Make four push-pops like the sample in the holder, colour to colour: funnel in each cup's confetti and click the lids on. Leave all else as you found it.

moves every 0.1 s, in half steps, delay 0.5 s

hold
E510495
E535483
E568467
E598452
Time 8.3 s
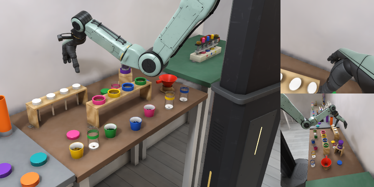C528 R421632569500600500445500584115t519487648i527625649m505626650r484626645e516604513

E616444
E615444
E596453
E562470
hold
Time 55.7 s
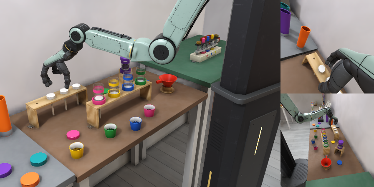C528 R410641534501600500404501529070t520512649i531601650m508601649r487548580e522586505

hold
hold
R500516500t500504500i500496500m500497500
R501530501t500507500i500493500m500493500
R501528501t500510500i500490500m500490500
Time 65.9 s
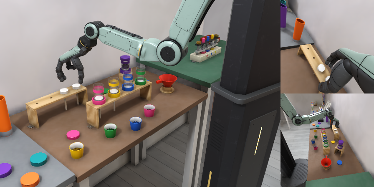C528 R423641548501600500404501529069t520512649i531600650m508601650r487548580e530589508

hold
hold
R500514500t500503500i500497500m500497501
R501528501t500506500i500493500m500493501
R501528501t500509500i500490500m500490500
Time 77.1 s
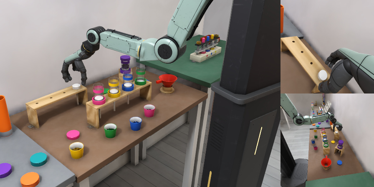C528 R426648561500600500411500545069t519512649i531601650m508600650r487548579e531589510

Rt500510500i500489500m500495500
Rt500510500i500494500m500495500
R499502501t500503499i500498499m500498499
R499500501t501510497i499495498m500494498r500500498
R499484501t502518495i499491497m499491497r500500496
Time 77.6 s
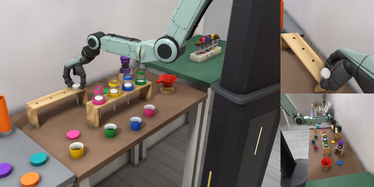C528 R426654561500600500411500545047t520523649i531589650m508588650r487548579e530589510

R500460500t502520494i499490497m499490496
R501432499t502521494i499489497m499489496r500500496
R501414499t502520495r500500497
R501410501m500490497r500500497
R508418503r500501497
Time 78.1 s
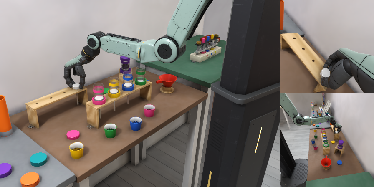C528 R426654561500600500411500545032t519529649i531580650m508580650r487548579e530589510

R537436509
R569454513r500501497
R589460516
R595462519r500501497
R595464519
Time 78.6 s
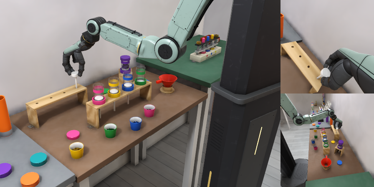C528 R427635561500600500411499545030t520530648i531579650m508579649r487549573e531589510

R595466519
R595468516r500501499
R596468518
R597468519
R597470519
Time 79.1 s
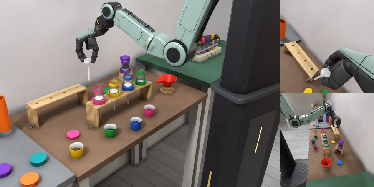C528 R445621565499600500411499545030t520530648i531579650m508579650r487550569e541592508

R597474519
R597476519
R596480518
R590488518
R566502513
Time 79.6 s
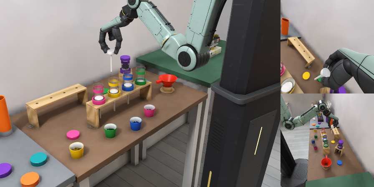C528 R471611570499600500411499545030t520530648i531579650m508579650r487551567e552594504

R540512509
R518510504
hold
hold
hold
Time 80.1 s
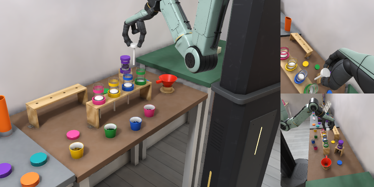C528 R498605575499600500411499545030t520530648i531579650m508579650r487551567e559595500

hold
R500516500
R500536500
R501556499503500500500
R501568499504500499500
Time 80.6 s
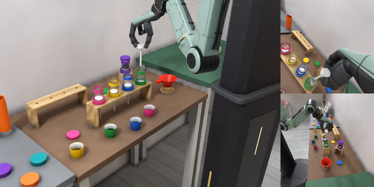C528 R503607576500600500411500545030t520530648i531579650m508579650r487551567e560595499

R500568497504500499500
R501560499
R501544499
R500528500
R500522500
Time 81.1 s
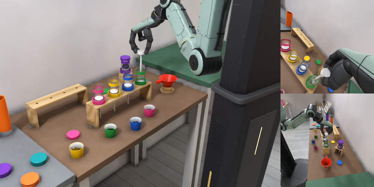C528 R503616576500600501411500545030t520530648i531579650m508579650r487551567e562595495

R500520500
R500518500
R500518500
R500512500
hold
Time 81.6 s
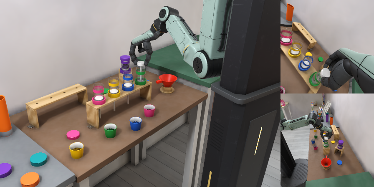C528 R504629576501600502411500545030t520530648i531579650m508579650r487551567e564595489

hold
hold
hold
Rt501510498i499494499m500495498
R500502500t500501500i500499500m500499500
Rt500499500i500501500m500501500
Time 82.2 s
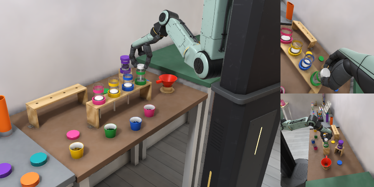C528 R503632576501600503411499545030t520530648i531579650m508579650r487551567e565595488

R500500500
R500496500t500500499i500502500m500502500
R500490500
R499480501497500500500t500496500i500506500m500506500r500500501
R497472503496500501500t500492500i500509500m500510500r500498506
R490472507496500501500t500490500i499511500m500511500r500497508
R480480511t500490500i499511500m500511500r500497508
R467488518t500490500i500511500m500510500r500499506
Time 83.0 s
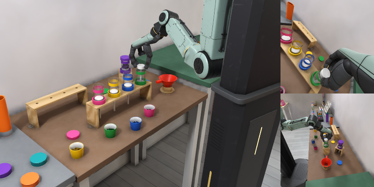C528 R503632575501600502411500545034t519527649i531580650m508581650r487551567e565595488

R462498521t500494500r500500504
R466502520i500504500
R473506515r500500502
R483512508r500500501
R494520503
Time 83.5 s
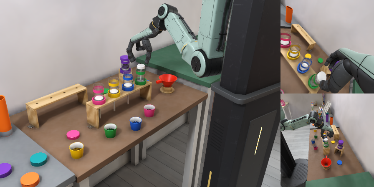C528 R501626577500600500411500545057t519517648i531593650m508594650r487548575e563595493

R500530500
R500538500
R500550500
R501560499t501500501
R501564499
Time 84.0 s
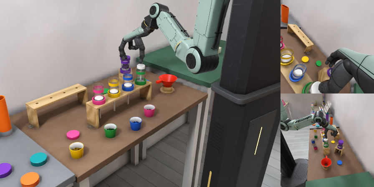C528 R493627581501600499411501545070t519511648i531600650m508600650r487548580e559595499

R501562499
R501554499
R501544499
R501526499
R501524496
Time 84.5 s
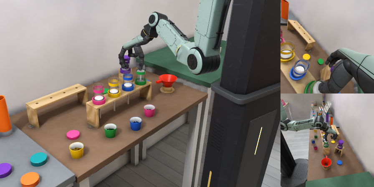C528 R493638582501600499411501545070t519511648i531601650m508600650r487548580e560595498

Rt499501500
hold
R504518496t499502500
R504502496
R501480496t499502501
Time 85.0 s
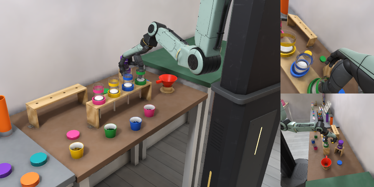C528 R493648582501600499411502545070t520511649i531601650m508600650r487548580e560595497

R500444500
R500420500t500499500
R501430499
R500454500
R500478500
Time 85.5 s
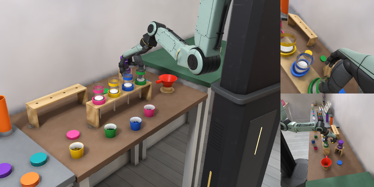C528 R493648582502600499411503545069t519512648i531601650m508600650r487548580e560595497

hold
R500500500
hold
R503500500t501498500i500502500m500502500
R513496507t501495500i500505500m500506500
